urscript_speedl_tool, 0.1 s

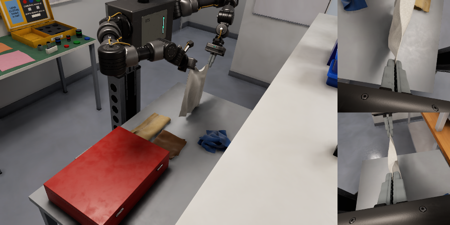R 155 603 1200, 46 58 68, 86 -8 -51, 2. L 292 691 1411, -28 86 -42, -83 0 55, 2. Base. Camera 941, 4 60 80, 100 -7 0

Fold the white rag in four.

speedl(in_tool([-0.033, -0.053, 0.013, -0.02, 0.44, 0.09]), a=5) # right
rq_move(249) # right
speedl(in_tool([0.006, 0.042, -0.076, 0.01, -0.51, -0.02]), a=5) # left
rq_move(255) # left
set_base([0.000, 0.000, 0.00])
